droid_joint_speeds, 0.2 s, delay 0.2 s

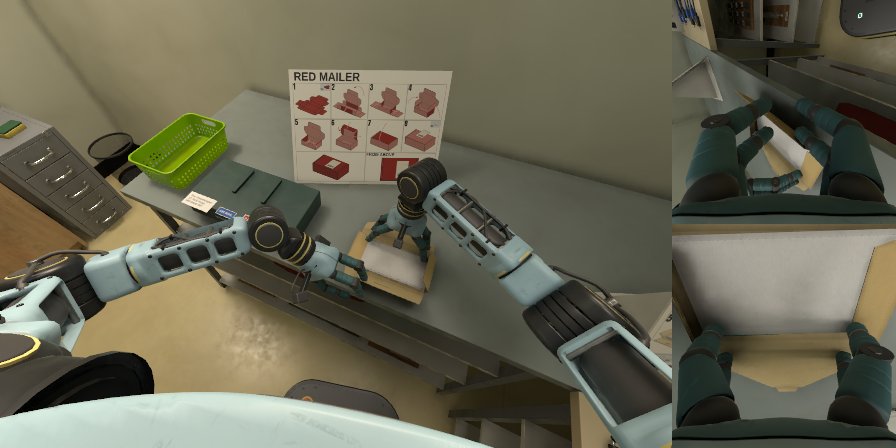R joints 47 16 -56 79 46 -97 -29, 502 -78 817, 0 0 -100, 23 97 0, 112, tips 19 -70 129, 19 72 128, -19 69 129, -19 -69 129. L joints 32 49 -60 118 82 -54 -46, 349 18 862, -6 -72 -69, 7 69 -72, 24, tips 19 20 131, 19 -20 131, -19 -20 131, -19 21 131. Torso joints 705. Base. Head 10 54. Camera 124 14 1395, 57 10 -81, 18 -98 0

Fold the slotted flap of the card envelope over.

[0.00, 0.00, 0.00, 0.00, 0.00, 0.00, 0.00, 0.02, 0.000, 0.000, 0.000, 0.000, -0.008, 0.002, 0.000, 0.000, 0.000, 0.000, 0.000, 0.000, 0.05, -0.15, 0.01, -0.19, -0.14, 0.15, -0.23, 0.79, 0.000, 0.000, 0.000, 0.000, 0.000, 0.000, 0.000, 0.000, 0.000, 0.000, -0.007, 0.001, 0.000, 0.000, 0.000, 0.00, 0.00, 0.00]
